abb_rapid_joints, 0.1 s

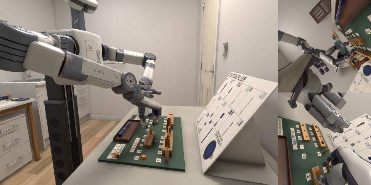R joints 80 69 -107 121 57 -30 22, 468 -202 865, 7 5 -100, 71 70 8, 13, tips 15 27 125, 15 67 125, 6 43 74, -10 41 66, -21 39 60. L joints 79 29 -115 111 96 26 -115, 477 -120 980, 77 -64 0, 64 77 0, 30, tips 15 -24 124, 24 -69 126, 6 -69 125, -10 -40 66, -22 -39 60. Torso joints 695. Base. Camera 570 -825 1121, -22 96 -18, 97 22 -3
T_ROB_R: MoveAbsJ [80.4,68.5,-107.0,121.0,57.0,-29.7,21.9], vmax, fine, tool0;
T_ROB_R: g_MoveTo 12.6;
T_ROB_R: Set_thumb [15.4,27.3,124.6];
T_ROB_R: Set_index [15.0,66.8,125.5];
T_ROB_R: Set_middle [6.3,43.1,74.2];
T_ROB_R: Set_ring [-10.2,40.6,66.2];
T_ROB_R: Set_little [-21.5,39.0,59.6];
T_ROB_L: MoveAbsJ [79.5,29.1,-114.8,111.1,95.8,26.2,-114.5], vmax, fine, tool0;
T_ROB_L: g_MoveTo 29.8;
T_ROB_L: Set_thumb [15.4,-24.3,124.4];
T_ROB_L: Set_index [23.9,-69.1,125.5];
T_ROB_L: Set_middle [6.1,-69.2,124.9];
T_ROB_L: Set_ring [-10.0,-40.3,65.8];
T_ROB_L: Set_little [-21.5,-38.7,59.6];
Set_torso [694.7];
Set_base [0.0,0.0,0.0];

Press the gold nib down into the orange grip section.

T_ROB_R: MoveAbsJ [83.0,66.8,-107.1,120.2,62.1,-33.2,19.9], vmax, fine, tool0;
T_ROB_R: g_MoveTo 12.4;
T_ROB_R: Set_thumb [15.3,27.5,124.6];
T_ROB_R: Set_index [14.8,66.4,125.4];
T_ROB_R: Set_middle [6.3,43.3,74.5];
T_ROB_R: Set_ring [-10.2,40.6,66.4];
T_ROB_R: Set_little [-21.2,39.0,59.6];
T_ROB_L: MoveAbsJ [79.5,29.1,-114.8,111.1,95.6,26.2,-114.3], vmax, fine, tool0;
T_ROB_L: g_MoveTo 29.9;
T_ROB_L: Set_thumb [15.5,-24.0,124.2];
T_ROB_L: Set_index [23.9,-69.5,125.4];
T_ROB_L: Set_ring [-10.1,-39.7,65.4];
T_ROB_L: Set_little [-21.3,-38.7,59.6];
Set_base [0.0,-0.2,0.0];
